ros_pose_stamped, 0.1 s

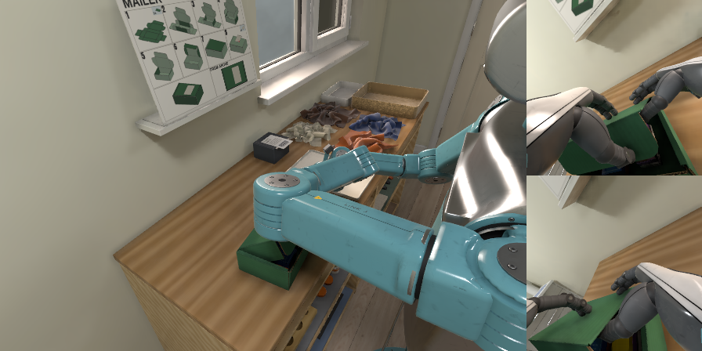R 514 -66 120, -14 97 -19, 96 8 -28, 66, tips 13 6 124, 21 87 126, 5 87 125. L 463 -37 135, 22 2 -98, -89 -41 -20, 66, tips 14 -5 124, 21 -84 125, 4 -87 125. Base. Camera 167 513 686, 48 -66 -58, -83 -56 -6
right_pose: {position: {x: 0.5139, y: -0.0658, z: 0.1197}, orientation: {x: -0.585, y: -0.501, z: -0.344, w: 0.537}}
right_gripper: {position: 0.0661}
right_thumb: {thumb_x: 0.0128, thumb_y: 0.0059, thumb_z: 0.1241}
right_index: {index_x: 0.0210, index_y: 0.0867, index_z: 0.1257}
right_middle: {middle_x: 0.0048, middle_y: 0.0875, middle_z: 0.1253}
left_pose: {position: {x: 0.4629, y: -0.0366, z: 0.1353}, orientation: {x: -0.835, y: 0.540, z: -0.086, w: 0.067}}
left_gripper: {position: 0.0662}
left_thumb: {thumb_x: 0.0140, thumb_y: -0.0046, thumb_z: 0.1239}
left_index: {index_x: 0.0210, index_y: -0.0844, index_z: 0.1254}
left_middle: {middle_x: 0.0043, middle_y: -0.0872, middle_z: 0.1250}
base: {forward: 0.0000, left: 0.0000, turn_left: 0.000}

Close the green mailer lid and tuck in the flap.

right_pose: {position: {x: 0.5081, y: -0.0660, z: 0.1111}, orientation: {x: -0.563, y: -0.533, z: -0.380, w: 0.504}}
right_gripper: {position: 0.0645}
right_thumb: {thumb_x: 0.0147, thumb_y: 0.0080, thumb_z: 0.1246}
right_index: {index_x: 0.0210, index_y: 0.0865, index_z: 0.1257}
right_middle: {middle_x: 0.0037, middle_y: 0.0869, middle_z: 0.1254}
left_pose: {position: {x: 0.4562, y: -0.0371, z: 0.1185}, orientation: {x: -0.826, y: 0.533, z: -0.144, w: 0.110}}
left_gripper: {position: 0.0651}
left_thumb: {thumb_x: 0.0158, thumb_y: -0.0061, thumb_z: 0.1245}
left_index: {index_x: 0.0209, index_y: -0.0857, index_z: 0.1254}
left_middle: {middle_x: 0.0036, middle_y: -0.0853, middle_z: 0.1251}
base: {forward: -0.0001, left: -0.0001, turn_left: 0.000}
